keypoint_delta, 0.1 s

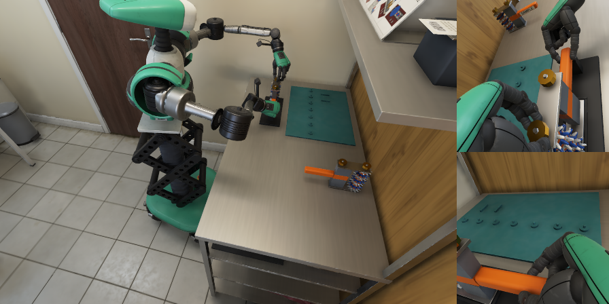R 225 726 1033, 15 69 71, 98 0 -22, 9, tips 15 30 124, 15 63 125, 7 45 63, -10 43 56, -22 42 51. L 266 652 1213, 0 100 -1, -34 1 94, 19, tips 20 -30 124, 23 -65 125, 5 -63 124, -10 -40 60, -21 -40 54. Base. Camera 815, -1 71 70, 100 1 0

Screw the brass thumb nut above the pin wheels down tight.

R500500500508499499491499503t502517495i503483494m500500500r500500500l501499501 L499499499506501487496501514t495470487i498515495m500514494r500499498l500500499 B500500500
